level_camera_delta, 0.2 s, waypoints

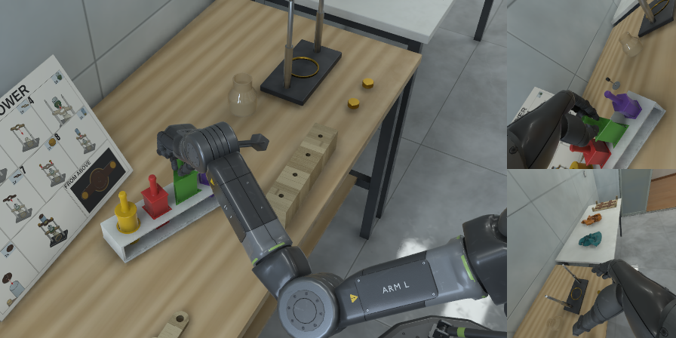R 336 599 1143, -74 62 25, 47 22 86, 96, tips 15 -12 123, 21 106 124, 4 106 125, -13 107 122, -28 104 102. L -134 912 882, -27 96 10, 33 19 -93, 2, tips 14 -37 123, 24 -57 125, 6 -52 125, -10 -43 56, -22 -42 51. Base. Camera 1800, 1 72 69, 100 -1 0

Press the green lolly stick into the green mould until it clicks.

R500500500500500500500 L500506500500500500498t502486495i497513495m500503498r500501500l501501500 B500500500
